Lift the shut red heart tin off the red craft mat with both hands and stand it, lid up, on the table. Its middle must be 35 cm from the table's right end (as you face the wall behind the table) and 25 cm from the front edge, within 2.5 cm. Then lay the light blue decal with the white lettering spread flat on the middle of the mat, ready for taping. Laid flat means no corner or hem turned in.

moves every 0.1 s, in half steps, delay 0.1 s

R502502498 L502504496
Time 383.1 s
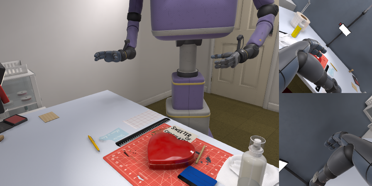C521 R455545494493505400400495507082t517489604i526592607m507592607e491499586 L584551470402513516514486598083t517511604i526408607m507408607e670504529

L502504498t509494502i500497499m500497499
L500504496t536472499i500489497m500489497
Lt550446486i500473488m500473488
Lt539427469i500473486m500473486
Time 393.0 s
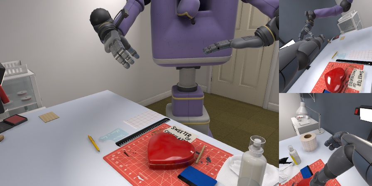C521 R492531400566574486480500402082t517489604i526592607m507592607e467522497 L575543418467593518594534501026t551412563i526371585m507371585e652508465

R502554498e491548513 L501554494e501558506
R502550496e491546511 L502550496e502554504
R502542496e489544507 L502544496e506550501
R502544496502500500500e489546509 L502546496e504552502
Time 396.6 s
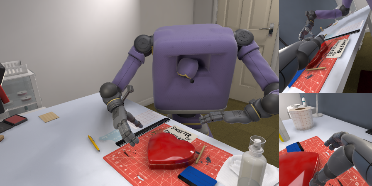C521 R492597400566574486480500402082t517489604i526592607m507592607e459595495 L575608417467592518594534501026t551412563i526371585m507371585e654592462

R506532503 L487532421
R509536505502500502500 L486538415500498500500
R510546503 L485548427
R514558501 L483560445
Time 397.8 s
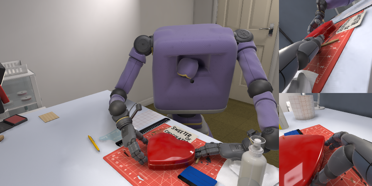C521 R499617401565575487480500402082t514489604i526593606m507593606e466602500 L566629396466592518594534502025t551412563i526372586m507372586e628583449

Rt504500500
Rt505500501i500498501
R514502499t506500501i500497501 Li500498498m500498498
R514492499 L492492497
R514476499t507500500i500496501 L492476499i500497497m500497497
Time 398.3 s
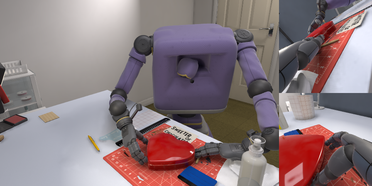C521 R499617401565575487479500402082t514489604i526594606m507594606e466602500 L566629396465592518594535502024t551412563i526372587m507372587e628583450

R514468499t507500500 L492468499i500496495m500496495
R514468499t507500500 L492470499i500497496m500497496
R514480499t508501500i500496501 L490482499i500495493m500495494
Rt507501501 L490494499i500497496m500497496
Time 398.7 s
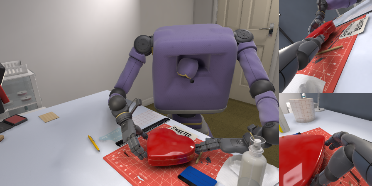C521 R499611401565575487479500402082t515488603i526594606m507593606e465601499 L566623396465592518594535502025t551412563i526372587m507372587e631583450

Rt508501501i500495502 Li500496495m500496495
Rt508501501 Li500496495
Rt508502500i500495501 Lm500496495
R505496512 L479496512
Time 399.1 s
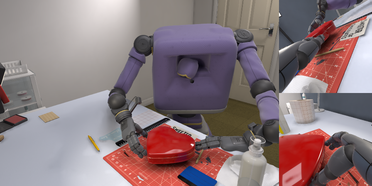C521 R499610401565575487479500402082t516488604i526593606m507593606e464600498 L566622396465592518594535502026t551412563i526370585m507370585e631583450

R490488527i500494501 L465490529i500497495m500497495
R474482545t509502501 L450484547i500497495m500497495
R463480556500498498500t508503501 L439480558i500498497m500498497
R456482562t508504501 L432482567e502522520
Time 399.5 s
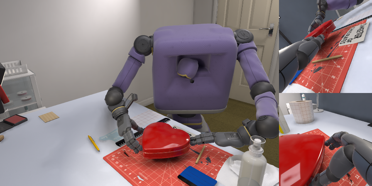C521 R494607406565575486479500402082t517487603i526593606m507593606e460599503 L561619401465592518594535502028t551412563i526369582m507369582e633587453

R454488566t509504501 L428488571
R448494571t509505501i500494502 L427496575
R444500573e470480589 L423500577i500499499m500499499
R444504573t507506501e480482588 L423504579m500500499
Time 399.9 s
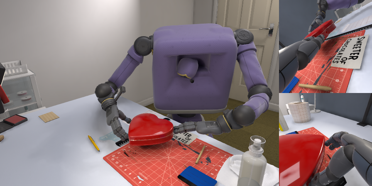C521 R481604421565575486479500402082t518488603i526593606m507593606e451595519 L547616415465592518594535502028t551412563i526369582m507369582e633593458

R444506573t504506501e486482588 L423504581i500500501m500500501
R442504574t504507502i500493502e494482585 L423504581
R440504574t502507502e503484580 L423504579
R441504576t504507502e511488573 L423504581i500499499m500499499
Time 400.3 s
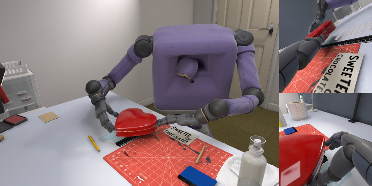C521 R466604437565575486480500402082t517489603i526593606m507593606e448591536 L532617432465592518594535502026t551412563i526371585m507370585e628598463

R440504574t503507502 L425502579i500500499m500500499e451506515
R440504574t506506502 L427502579i500500499m500500499e458492498
R438506574i500492501 L427504579i500498498m500498498e460478484
R438506574t507505501 L427504579i500497496m500497496e456472478
